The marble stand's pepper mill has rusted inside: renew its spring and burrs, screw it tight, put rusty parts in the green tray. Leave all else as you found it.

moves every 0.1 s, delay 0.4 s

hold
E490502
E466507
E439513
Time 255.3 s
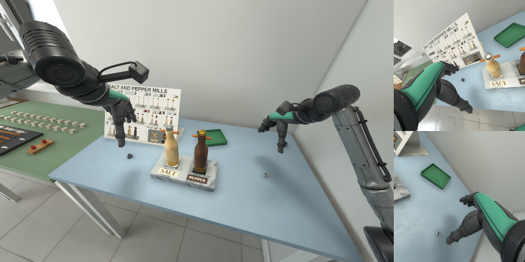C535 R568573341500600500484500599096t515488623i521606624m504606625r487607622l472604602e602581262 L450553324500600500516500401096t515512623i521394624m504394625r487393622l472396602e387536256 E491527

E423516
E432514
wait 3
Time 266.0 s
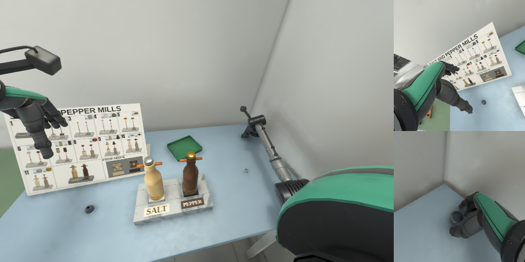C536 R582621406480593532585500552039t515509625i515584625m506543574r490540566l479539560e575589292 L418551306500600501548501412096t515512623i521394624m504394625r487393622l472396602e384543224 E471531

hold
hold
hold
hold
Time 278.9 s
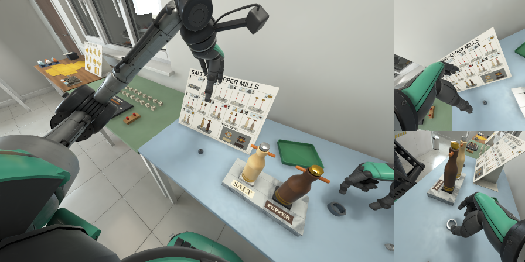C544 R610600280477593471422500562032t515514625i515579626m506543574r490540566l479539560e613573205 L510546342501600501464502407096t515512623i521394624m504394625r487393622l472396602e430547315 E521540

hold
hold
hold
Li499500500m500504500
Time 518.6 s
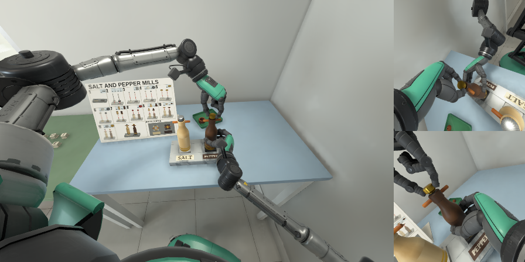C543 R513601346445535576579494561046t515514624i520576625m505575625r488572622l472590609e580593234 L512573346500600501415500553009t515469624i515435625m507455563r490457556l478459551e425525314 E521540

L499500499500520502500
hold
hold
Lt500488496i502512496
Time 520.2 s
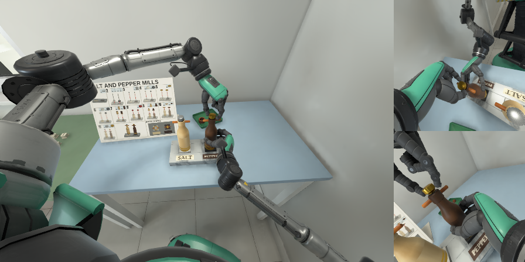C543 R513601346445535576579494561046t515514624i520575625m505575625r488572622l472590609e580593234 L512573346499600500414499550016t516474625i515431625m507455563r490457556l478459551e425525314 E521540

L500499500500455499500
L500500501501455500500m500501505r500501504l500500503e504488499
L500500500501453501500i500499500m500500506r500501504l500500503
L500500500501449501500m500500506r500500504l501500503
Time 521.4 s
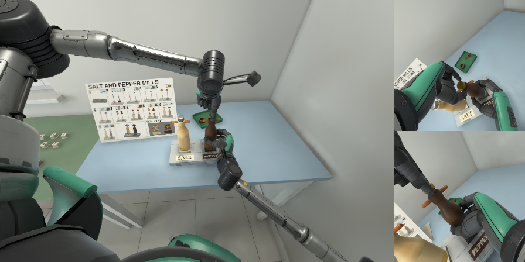C543 R513601346445535576579494561046t515514624i522575625m505575625r488572622l472590609e580593234 L512573346501600500509500400018t515476625i515430625m506456573r490459563l478459557e430506311 E521540

Lr500501501l500501501
L499500500
hold
Lt500498500
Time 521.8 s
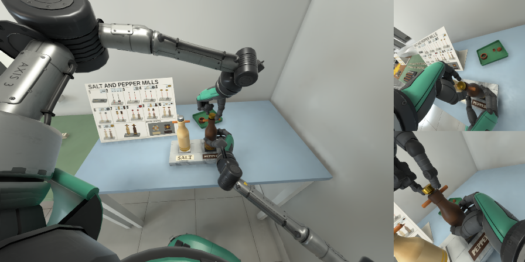C543 R513601346445535576579494561046t515514624i522575625m505575625r488572622l472590609e579593234 L512573346501600500570500429018t515476625i515430625m506457574r490459565l478460559e447505313 E521540

Lt500495500i500504500l501500500
Lt500495500
Lt500495500i500504500
Lt500495500i500504500
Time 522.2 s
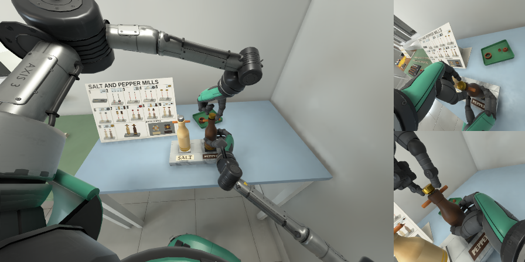C543 R513601346445535576579494561046t515514624i522575625m505575625r488572622l472590609e580593234 L512573346500600500574500433018t515476625i515430625m506457574r490460566l478461560e449506313 E521540

Lt500501500i500504500
Lt500495498i500504499
Lt500489496i501509497m500500497r500500497l500500498
Lt501483495i502514496l501500497
L500500500500511500500i502514496m500500497r500500497
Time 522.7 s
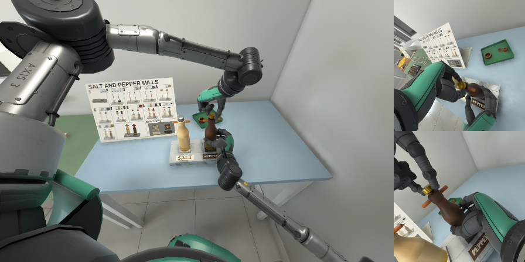C543 R513601346445535576579494561046t515514624i522575625m505575625r488572622l472590609e580593234 L512573346500600500574500432011t515471625i515434626m506457574r490460566l479461560e449506314 E521540

L500500500500526500500m500500497r500500497l501499497
L500500500500542500500m500500497r500500497
L500500500500553500500m500500497r500500497l500500498e454499494
L500500500500559500500m500500497r500499497l500500498
L500500500500561499500e444511489
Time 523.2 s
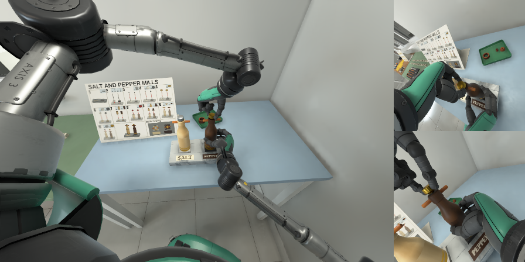C543 R513601346445535576579494561046t515514624i522575625m505575625r488572622l472590609e579593234 L511573346500600500567500426009t515470624i515435625m506456571r490460563l479461557e448506313 E521540

L501500500499560499500m500500497r500499497l500499498
L500500500500558499500e458517488
L500500500500554499500
L501499500500550499500m500499498r500499499l500499499
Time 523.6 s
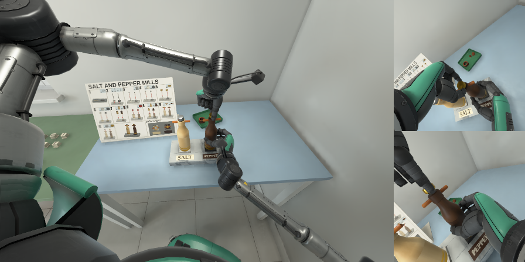C543 R513601346445535576579494561046t515514624i522575625m505575625r488572622l472590609e580593235 L512573346499600500500500400009t515470624i515435625m506456567r490460559l479460554e431506312 E521540

L501500500499546499500
L501500501499545498500
L500499501500545499500r499499499
L500500501500547499500
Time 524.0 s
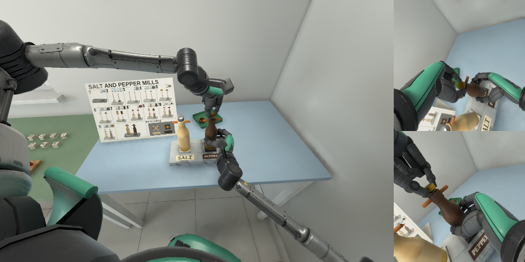C543 R513601346445535576579494561046t515514624i522575625m505575625r488572622l472590609e580593234 L512573346499600500430499429009t515470624i515435625m506456564r490459557l478460552e414512307 E521540

L500500500500552500500
L501500500500557500500
L501500499500560500500e545510519
Ri499489498r500496499 L501500499499561500500
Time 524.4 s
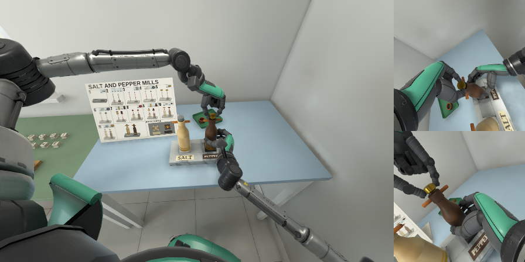C543 R513601346445535576579494561046t515514624i522575625m505575625r488572622l472590609e580593234 L512573346499600501401499484010t515470624i515435625m506455563r490458556l478459551e412519308 E521540

L500500499499562501500e559503513
L500500499500560501500
L500499499500552501500
L500499499500540501500
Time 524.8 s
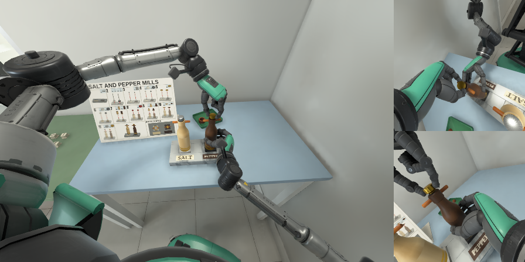C543 R513601346445535576579494561046t515514624i522575625m505575625r488572622l472590609e580593234 L512573346500600501419500558009t516470624i515435625m506455563r489458556l478459551e424525314 E521540

L499499500500523502500e524496499
hold
hold
hold
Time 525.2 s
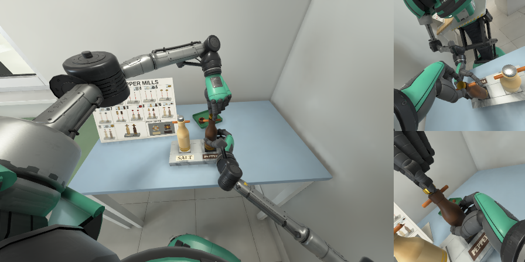C543 R513601346445535576579494561046t515514624i521575625m504575625r487571622l472590609e580593234 L512574346502600500482501598009t516470624i515435625m506455563r489458556l478459551e445527318 E521540

hold
Lt500486496r500499500
Lt500493498i501507498
L500499500500497500500t500501500i500499500r500501500
L500500500500485500500r500501500
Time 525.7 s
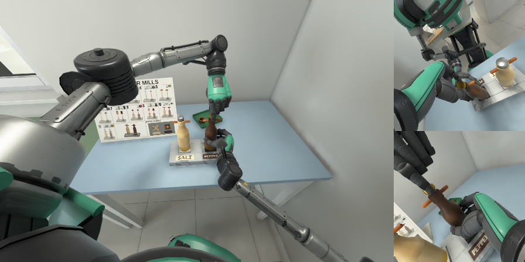C543 R513601345445535576579494561046t515514624i521575625m504575625r487571622l472590609e580593234 L512573346500600500495500600009t516470624i515435625m506455563r489458556l478459551e452526318 E521540

L500500500500470500500t500501500i500498500
L500500500500455500500t500502500i500498500e456499498
L500500500501445500500t500503500i500497500
L500499500500440499500i500499500
L499500499500439499500e442493484
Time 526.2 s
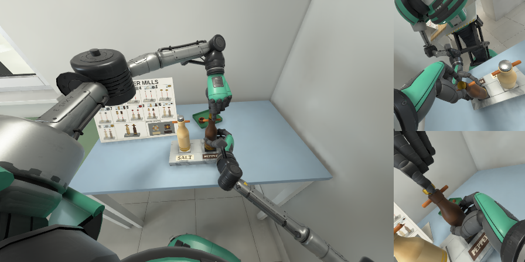C543 R513601346445535576579494561046t515514624i521575625m504575625r487571622l472590609e579593234 L512573346500600500482500598012t516472624i515434625m506455563r490458556l478459551e450526318 E521540

L500499500500439499500
L500499500500441499500t500501500m500501503r500501502l500501501
Re501500500 L501499500500446498500i500499500m500501507r500501504l501503503e470481482
L500500499501451499500t500501500m500502507l501502505
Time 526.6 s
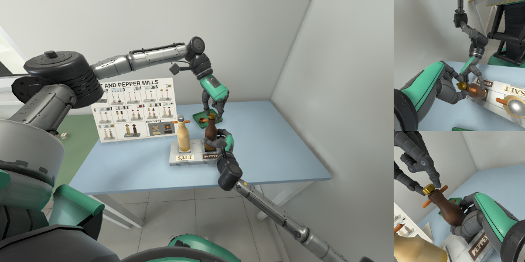C543 R513601346445535576579494561046t515514624i521575625m504575625r487571622l472590609e580593234 L512574346499600500420499559016t515475624i515431625m506455563r490458556l478459551e430526316 E521540

L500500499501454499500t500501500r500501506
L500500500500455500500m500501503l501500503
L500500501500455500500m500500502r500500504l500500502e508476497
L500500501500452501500m500500502r500500502l500500502
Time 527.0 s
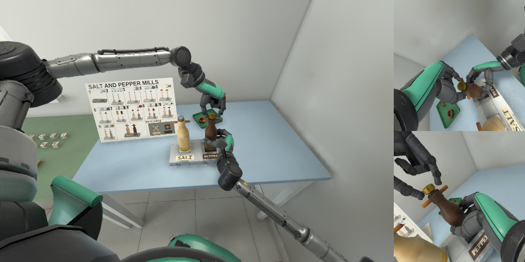C543 R513601346445535576579494561046t515514624i521575625m504575625r487571622l472590609e580593234 L512573346499600500401499485017t515475624i515431625m506457568r490459559l478461554e414520309 E521540

L500500500501449501500m500499502r500500502
L500500500501445501500l500500502e538480509
L500500501501441501500
L500499501501439501500m500499501e556483510
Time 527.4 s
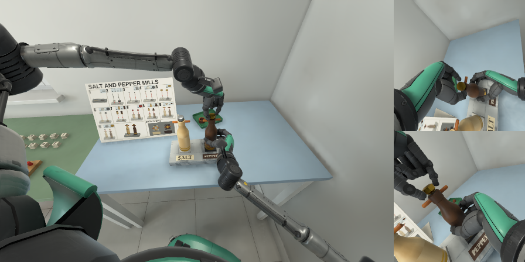C543 R513601346445535576579494561046t515514624i521575625m504575625r487571622l472590609e580593235 L512573346500600499429500430017t515476624i515430625m507458571r490460565l479461558e413512306 E521540

L500500500500438501500
L500499500500442502500e555495506
L500500499500451502500
L499500499500464502500
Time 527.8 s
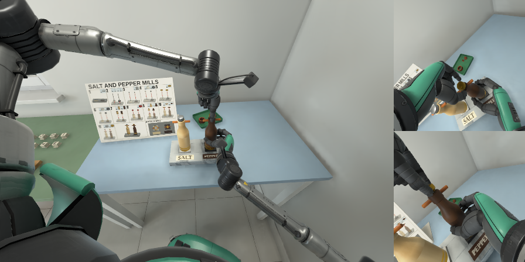C543 R513601346445535576579494561046t515514624i521575625m504575625r487571622l472590609e580593235 L512573346501600500499500400017t515476624i515430625m507457573r490460566l478461560e426504309 E521540

L499501499499481501500
hold
hold
hold
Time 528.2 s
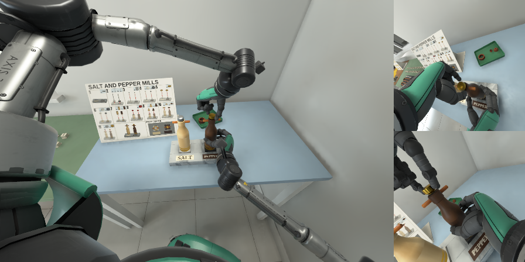C543 R513601346445535576579494561046t515514624i521575625m504575625r487571622l472590609e580593235 L512573346501600501567500425018t515476624i515430625m507457574r490460566l478461560e446502312 E521540

hold
Lt500499500i500501500
Lt500495500i500504500
L500499500500499500500
Lt500496500i500505500
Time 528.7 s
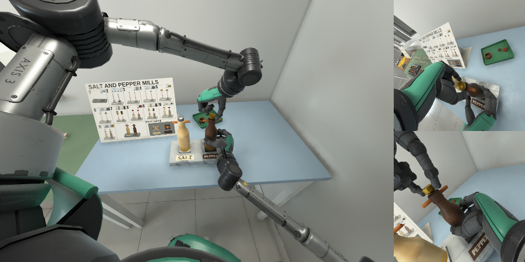C543 R513601346445535576579494561046t515514624i521575625m504575625r487571622l472590609e580593235 L512574346500600500574500433018t515476624i515430625m507457574r490460566l478461560e450503312 E521540

Lt500496500i500505500
L500500500t499500500i500501500
Lt500495498i501505498r500500499l501500499
Lt501488497i502511497m500500497r500500497l501500497
L500500500500501500500t501484495i502515495
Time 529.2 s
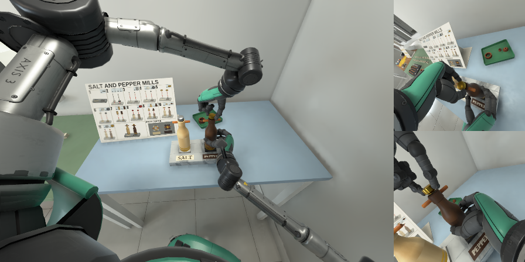C543 R513601346445535576579494561046t515514624i521575625m504575625r487571622l472590609e580593235 L512573346500600500574500433012t515472624i515434626m507456574r490460566l478461560e450503312 E521540

L500500500500512500500t501485496m500500497r500500497l501500497
L500500500500526500500t501485496m500500497r500500497l501499497e480494497
L500500500500542500500m500500497r500500497
L500500500500553500500m500500497r500500497l500500498e453497494
L500500500500560499500m500500497r500499497l500500498
L500500500500561499500e444512491
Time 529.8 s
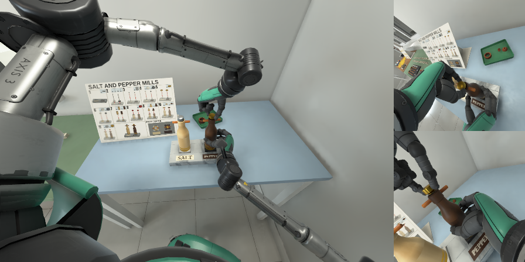C543 R513601346445535576579494561046t515514624i521575625m504575625r487571622l472590609e580593235 L512574346500600500571500429009t515470624i515436625m507456571r490460563l479461557e449503312 E521540

L500500500500560499500m500500497r500499498l500499498
L501500500500558499500e456518489
Rt496518497r501496498 L501500500500554499500
L501500500500548499500m500499498r500499499l500499499
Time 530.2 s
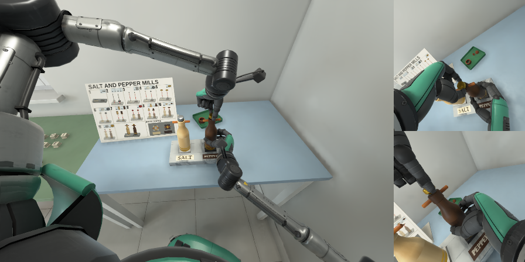C543 R513601346445535576579494561046t515514624i521575625m504575625r487571622l472590609e580593235 L512574346500600500511500401009t515470624i515436625m507456567r490460559l479461554e432502310 E521540

L500499501500545499500
Rr500498499 L500500501500544499500
L500500501500545499500r499499499l500499500
L501500500500547499500
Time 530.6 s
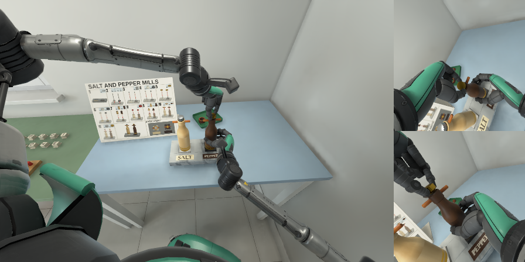C543 R513601345445535576579494561046t515514624i521575625m504575625r487571622l472590609e580593235 L512573346499600500436499423009t515470624i515436625m507456564r490459557l479460552e415508306 E521540

Rm500496500r501499500 L500500500500551500500
L500500500499556500500e533515518
L500500500499560500500
L501500499500562500500
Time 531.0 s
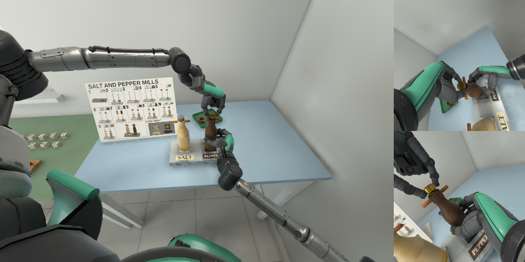C543 R513600345445535576579494561046t515514624i521575625m504575625r488571621l472590609e580593235 L512573346499600500403499475010t515470624i515436625m507455563r490458556l478458551e412516307 E521540

L501500499500562500500e559507515
L500500499500560501500
L500499499500552501500e555499506
L500499499500542502500
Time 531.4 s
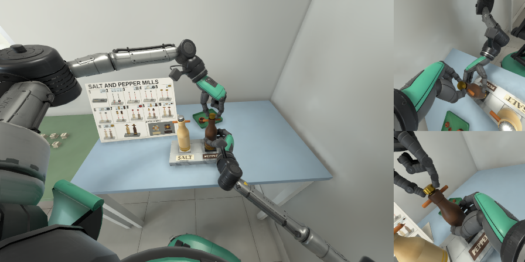C543 R513601346445535576579494561046t515514624i521575625m504575626r488572621l472590609e580593235 L512573346500600501412500548010t515470624i515436625m507455562r490458556l478458551e424523314 E521540

L499499500500525502500
hold
hold
hold
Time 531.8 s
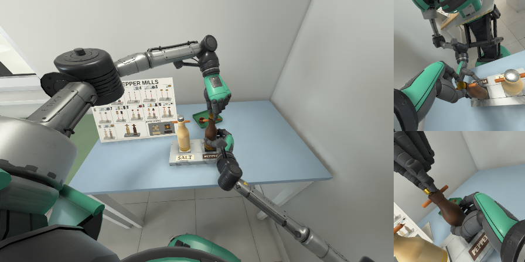C543 R513601345445535576579494561046t515514624i521575625m504575626r488572621l472590609e580593234 L512574346502600500473500596010t516470624i515436625m507455562r490458556l478458551e445525318 E521540

hold
hold
Lt500492498i501507498
L500500500500497500500t500501500i500501500
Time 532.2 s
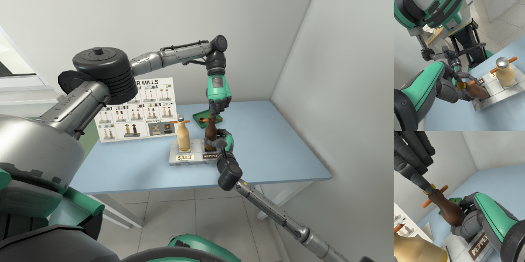C543 R513601346445535576579494561046t515514624i521575625m504575626r489572621l472590609e580593234 L512574346501600500495500600010t516470624i515436625m507455562r490458556l478458551e451525318 E521540

Rt498518497i500490498r499499500 L500500500500485500500i500499500
L500500500500470500500t500501500i500499500e472498500
L500500500500455500500t500502500i500498500
L500499500500445500500t500502500i500497500
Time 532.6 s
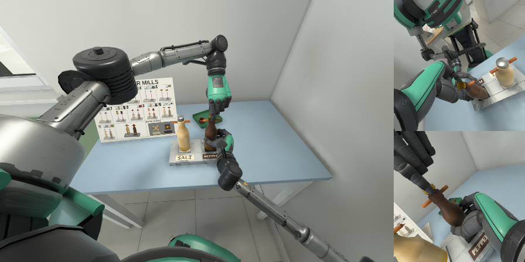C543 R513601346444535576579494561046t515514624i521575625m504575626r489572621l472590609e580593235 L511574346500600500495500600010t516471624i515436625m507455562r490458556l478458551e451525318 E521540

L500499500500440499500t500502500i500498500e441495489
L500499500500439499500
L500500500500440499500
Re500499500 L500499500500441499500t500501500m500501503r500501502l500501502e459484480
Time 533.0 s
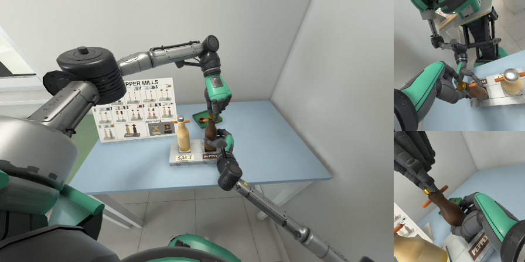C543 R513601346444535576579494561046t515514624i521576625m504575626r488572621l472590609e580593235 L512574346499600500459499591014t515473624i515434625m507455562r490458556l478458551e442525318 E521540

L501499500501446499500i500499500m500501506r500501504l500501503e470476481
L501498500501452499500t500501500r501503505l501502505
Rm501495498 L501499499501456499500i500499500m499500506r500501506l501501503
L500500500501457499500m499500502l501502503
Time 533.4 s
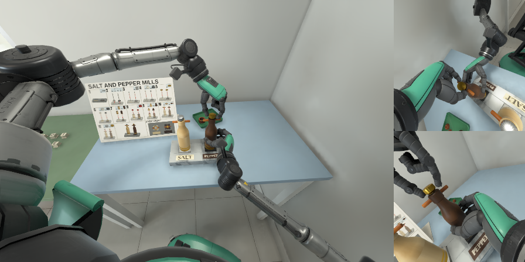C543 R513601345444535576579494561046t515514624i521576625m504575626r488572621l472590609e580593235 L512574346498600500405499532016t515475624i515432625m507455562r490458556l478458551e420522313 E521540

L500500500501457500500m500500502r500499503l501501503
L500500500500454500500m500500502r500500502
L500500501500450501500r500500502l500500502
L500500501500446501500m500500502
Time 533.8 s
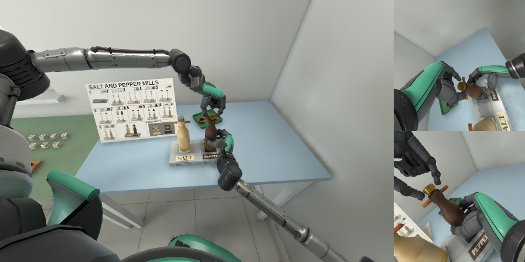C543 R513601346445535576579494561046t515514624i521576625m505575626r487572621l472590609e580593235 L512574346499600500407499463017t515476624i515431625m507456569r490460562l478460556e412515307 E521540

L500499501501442501500m500500502
L500500501501439501500m500500502e554485511
L500499501501438502500
L500499500500441502500e557495507
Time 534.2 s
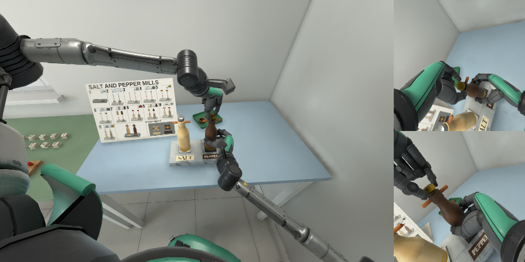C543 R513601346445535576579494561046t515514624i521576625m505575625r487572621l472590609e580593235 L512574346500600499447499415017t515476624i515430625m506457572r490460565l479461559e417508307 E521540

L500499499500449502500
L500500499500461501500
L500500499500478501500
hold
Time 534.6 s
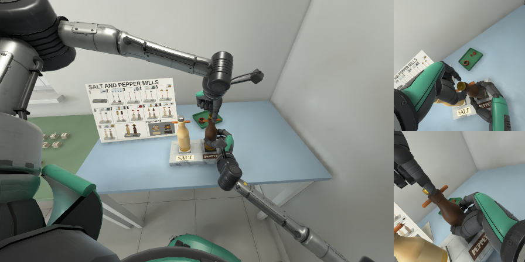C543 R513601346445535576579494561046t515514624i521576625m505575625r487572621l472590609e580593235 L512574346501600500526500404017t515476624i515430625m506457574r490460566l478461559e435503311 E521540

hold
hold
hold
Lt500497500i500503500
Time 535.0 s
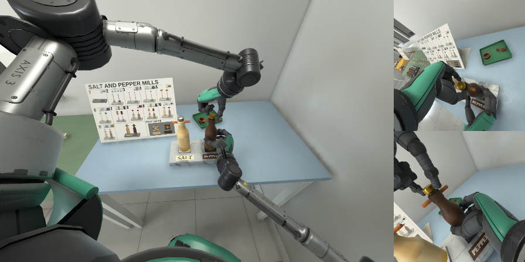C543 R513601346445535576579494561046t515514624i521576625m505575625r487572621l472590609e580593235 L512574346501600501573500432017t515476624i515430625m506457574r490460566l478461559e449504313 E521540

Lt500495500i500504500
L499500500500499500500t500495500i500504500
Lt500496500i500504500
Lt500501500i500505500
Lt500496499i500504499
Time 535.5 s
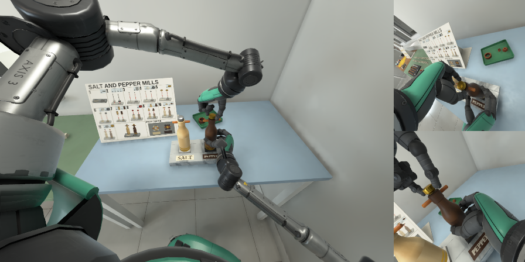C543 R513601346445535576579494561046t515514624i521576625m505575625r487572621l472590609e580593235 L512574346500600500574500432015t515474624i515432625m506457574r490460566l478461559e450504313 E521540

Lt501489497i501508497m500500498r500500497l500500498
Lt501483495i502513496m500500497l501500497
L500500500500504500500i502513496m500500497r500500497
L501499501500516500500i502514496m500500497r500500497l501499497e489495498
Rt499518497m499495499 L500499501500531500500m500500497r500500497
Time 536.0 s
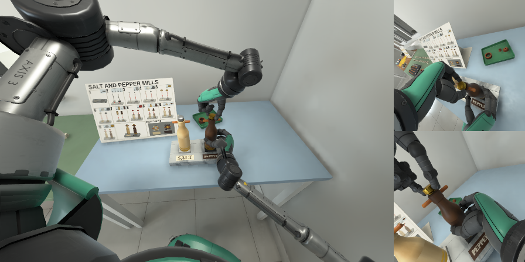C543 R513601346445535576579494561046t515514624i521576625m505575625r487572621l472590609e580593235 L511574346500600500574500433011t515472624i515435625m506457574r490460566l478461559e450504313 E521540

L500500501500546500500m500500497r500500497l500499498
L500500500499555500500m500500497r500500497l500500498e450501494
L500500499499560499500
L501500499500561499500m500500497r500499497l500499498e445511489
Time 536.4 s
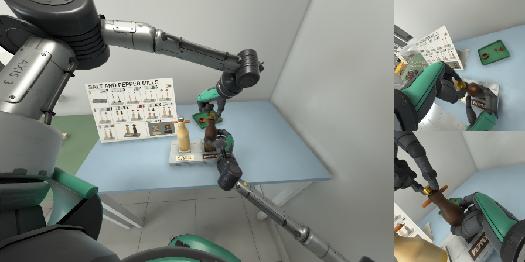C543 R513601346444535576579494561046t515514624i521576625m505575625r487572621l472590609e580593235 L512574346500600500564500423009t515470624i515436625m507456570r490460562l479460555e448504313 E521540

L501499499500559499500
L501499500500557499500
L500500500500552499500m500499498r500499499l500499499e470518492
L500499501500547498500
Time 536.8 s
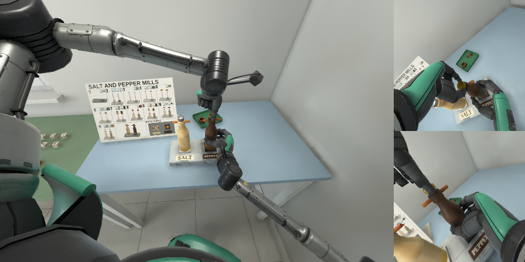C543 R513601346445535576579494561046t515514624i521576625m504575625r487572621l472590609e580593235 L512574346500600499494499400009t515470624i515436625m507456566r490460559l479460553e430504311 E521540

L500499500500545498500
L501499501500545499500r499499499
L501500501500545500500
L501500500500547500500
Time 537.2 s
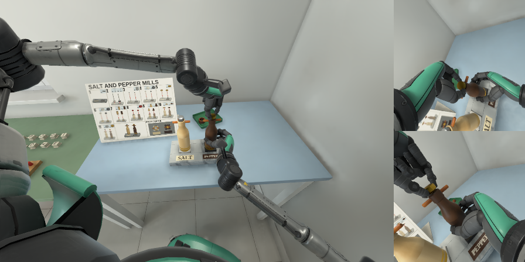C543 R513601346445535576579494561046t515514624i521576625m504575625r487572621l472590609e580593235 L512574346499600500427499432010t515470624i515436625m507456564r490458557l478458551e414511307 E521540

L500500500500552500500
L500500500499558500500
L500500499499561500500e547510519
L500500499499562500500
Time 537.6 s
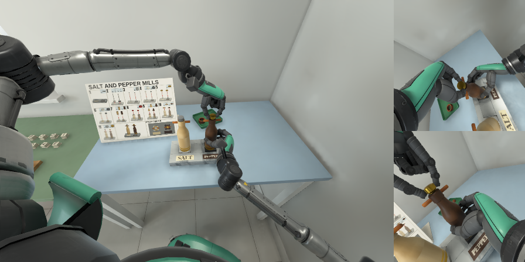C543 R513601346445535576579494561046t515514624i521576625m504575625r487572621l472590609e580593235 L512574346499600500401499487010t515470624i515436625m507455563r490458556l478458551e413518308 E521540

L500499499500562500500
Rt497517497i499489498 L500499499500558501500e560502509
L500499499500550501500
L500499500501537501500
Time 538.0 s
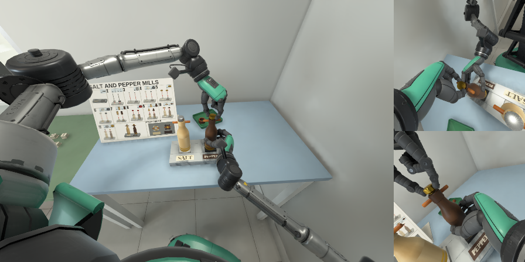C543 R513601346445535576579494561046t515514624i521576625m504575625r487572621l472590609e580593234 L512574346500600500422500562010t515470624i515436625m507455563r490458556l478458551e425525314 E521540

L499499500501520501500
L499499500
hold
hold
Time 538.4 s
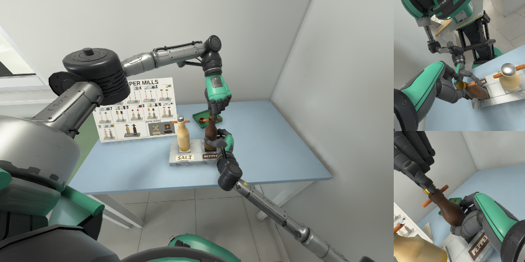C543 R513601345445535576579494561046t515514624i520576625m504575625r487572621l472590609e580593234 L512574345501600499485501599010t515470624i515436625m507455563r490458556l478458551e446526318 E521540

L500499500500499501500t501487496i502512496
L500499500500496501500t500495499i501505499
L500499500500485501500t500501500i500499500
L500499500500471500500t500501500i500499500e473499500
L500500500500455500500t501501500i500498500
